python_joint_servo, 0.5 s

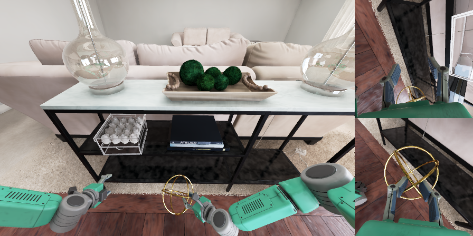R joints 58 26 54 101 -31 48 -70, 410 -50 197, 63 54 -56, 66 -76 0, 28. L joints 74 57 49 121 -11 61 26, 436 332 276, 73 -1 -68, 68 -1 73, 65. Torso joints 19. Base. Head 0 36. Camera 129 2 896, 81 0 -59, 0 -100 0
right.servo_j([1.021, 0.455, 0.941, 1.757, -0.540, 0.840, -1.216])
right.gripper.move(0.028)
left.servo_j([1.291, 0.998, 0.852, 2.118, -0.186, 1.057, 0.451])
left.gripper.move(0.065)
torso.move(0.019)
base.move(0.000, 0.000, 0.000)
head.move(0.000, 0.631)

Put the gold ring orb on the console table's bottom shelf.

right.servo_j([0.917, 0.470, 1.065, 1.522, -0.644, 0.938, -1.022])
right.gripper.move(0.000)
left.servo_j([1.292, 0.998, 0.852, 2.119, -0.186, 1.057, 0.451])
